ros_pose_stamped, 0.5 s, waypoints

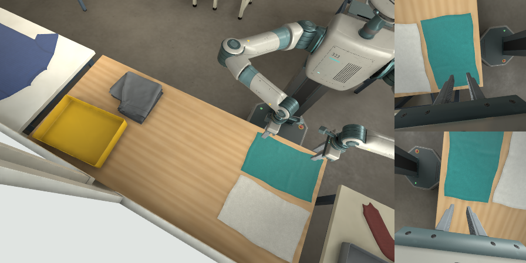R 548 -172 1022, 0 0 -100, 100 3 0, 38. L 538 87 1024, 0 -1 -100, -100 -3 0, 38. Base. Camera 1076 -301 1986, -34 -17 -92, -49 87 1
right_pose: {position: {x: 0.5483, y: -0.1721, z: 1.0220}, orientation: {x: -0.695, y: -0.719, z: 0.001, w: 0.000}}
right_gripper: {position: 0.0383}
left_pose: {position: {x: 0.5381, y: 0.0873, z: 1.0238}, orientation: {x: 0.719, y: -0.695, z: 0.002, w: 0.002}}
left_gripper: {position: 0.0380}
base: {forward: 0.0000, left: 0.0000, turn_left: 0.000}

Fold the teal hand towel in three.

right_pose: {position: {x: 0.5483, y: -0.1731, z: 1.0218}, orientation: {x: -0.695, y: -0.719, z: 0.001, w: 0.001}}
left_pose: {position: {x: 0.5381, y: 0.0866, z: 1.0239}, orientation: {x: 0.719, y: -0.695, z: 0.002, w: 0.002}}
base: {forward: -0.0001, left: 0.0216, turn_left: 0.000}
